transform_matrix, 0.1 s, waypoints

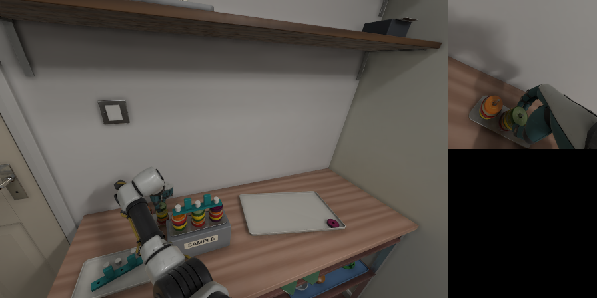R 701 -126 89, 0 0 -100, 90 -43 0, 34, tips 15 21 124, 23 70 125, 6 70 125, -10 42 56, -22 41 51. Base. Camera 112 -50 622, 76 -48 -44, -52 -86 4
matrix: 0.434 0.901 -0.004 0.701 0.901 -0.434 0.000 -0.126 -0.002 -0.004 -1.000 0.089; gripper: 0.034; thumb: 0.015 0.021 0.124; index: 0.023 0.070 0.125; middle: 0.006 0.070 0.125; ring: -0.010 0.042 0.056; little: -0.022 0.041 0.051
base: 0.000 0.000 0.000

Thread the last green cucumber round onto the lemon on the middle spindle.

matrix: 0.434 0.901 -0.016 0.701 0.901 -0.434 0.009 -0.127 0.001 -0.018 -1.000 0.083; gripper: 0.020; thumb: 0.016 0.038 0.120; index: 0.023 0.063 0.124; middle: 0.006 0.061 0.122; ring: -0.010 0.041 0.057; little: -0.021 0.040 0.052
base: 0.000 -0.001 0.000
